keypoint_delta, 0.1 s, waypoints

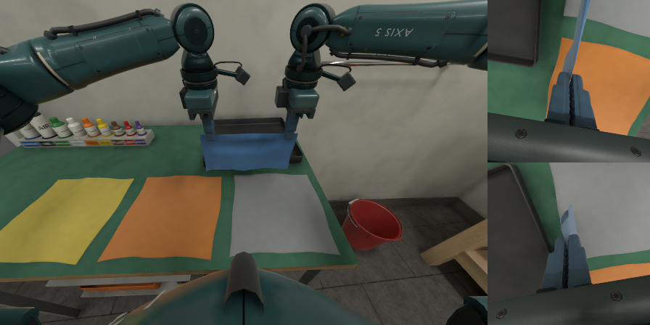R 115 220 361, 0 100 5, 1 5 -100, 2. L -84 220 355, 1 100 4, 1 4 -100, 2. Base. Head 0 41. Camera 399, 0 66 75, 100 0 0

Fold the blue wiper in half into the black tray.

R501507550497487547498494558 L500505547498497556497490546 B500500500 E504502
